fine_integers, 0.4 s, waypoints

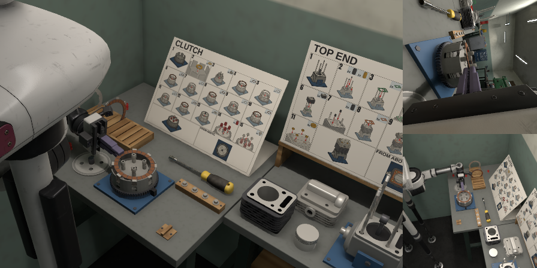R 559 50 887, -19 -97 -17, -3 -17 99, 2. Base. Camera -182 -522 1643, 74 33 -59, 45 -89 6
55915,5042,88705,17369,-1685,-1469,227,0,0,0

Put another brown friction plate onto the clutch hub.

55928,5026,88733,17403,-1674,-1450,1727,-5,0,0
